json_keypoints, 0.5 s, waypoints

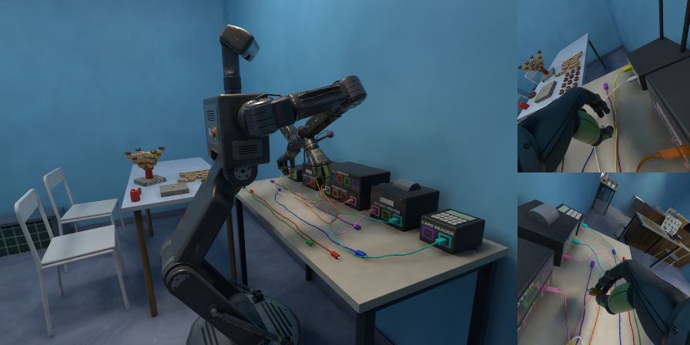R 358 -103 137, 16 -10 -98, -22 -97 7, 6, tips 14 36 124, 25 56 126, 7 58 125, -10 43 56, -22 42 51. L 375 256 90, 12 10 -99, 20 -98 -7, 24, tips 15 -27 124, 24 -66 125, 6 -66 125, -10 -41 66, -22 -39 60. Base. Camera -274 -994 444, 35 91 -24, 93 -37 -5
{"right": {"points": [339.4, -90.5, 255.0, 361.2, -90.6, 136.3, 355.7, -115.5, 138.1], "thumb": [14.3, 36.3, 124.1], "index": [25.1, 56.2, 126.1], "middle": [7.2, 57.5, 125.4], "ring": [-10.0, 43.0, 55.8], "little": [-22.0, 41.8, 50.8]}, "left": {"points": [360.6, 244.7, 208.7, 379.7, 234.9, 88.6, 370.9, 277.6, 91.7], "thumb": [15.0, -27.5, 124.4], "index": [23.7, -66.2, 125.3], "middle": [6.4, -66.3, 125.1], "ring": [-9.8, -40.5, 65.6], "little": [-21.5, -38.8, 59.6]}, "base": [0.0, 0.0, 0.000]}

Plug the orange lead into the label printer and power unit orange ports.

{"right": {"points": [358.5, -5.4, 201.4, 380.6, -7.6, 83.0, 376.0, -27.0, 84.2], "thumb": [17.9, 60.9, 114.2], "index": [21.2, 42.2, 120.2], "middle": [5.8, 46.3, 119.7], "ring": [-9.9, 42.5, 55.9], "little": [-21.5, 41.6, 50.9]}, "left": {"points": [297.0, 349.9, 212.3, 312.2, 340.3, 91.7, 303.0, 383.0, 95.1], "thumb": [14.7, -27.0, 124.8], "index": [23.7, -66.4, 125.2], "middle": [6.4, -66.4, 125.0], "ring": [-9.9, -40.6, 65.8], "little": [-20.9, -38.9, 59.0]}, "base": [0.1, 0.0, 0.000]}
